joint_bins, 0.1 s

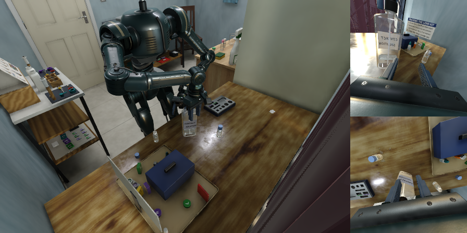R joints 81 36 -91 95 -98 85 65, 475 -147 196, -1 -1 -100, -9 -100 1, 40. L joints 35 31 -105 101 -83 -35 -59, 308 -73 81, 50 -85 -14, -86 -51 0, 54. Torso joints 452. Base. Camera 854 -678 744, -53 55 -65, 75 66 -5

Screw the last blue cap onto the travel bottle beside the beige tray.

126 146 126 143 126 124 100 101 125 112 129 115 130 130 125 137 128 128 128 128
